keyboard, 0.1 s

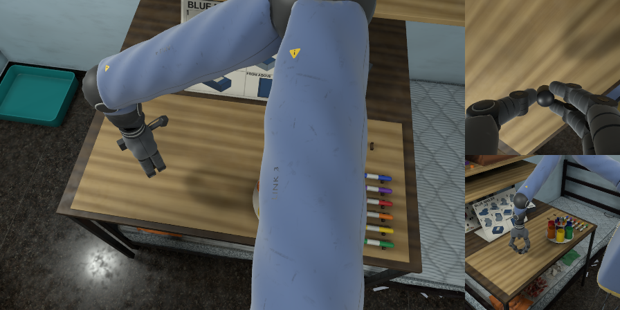R -243 895 428, 0 100 1, 52 1 -85, 16, tips 0 -19 176, 15 19 178, -15 21 178. Base. Camera 1797, -1 90 44, 100 1 0

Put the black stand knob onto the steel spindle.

> d25 r9 s6 q5 x14
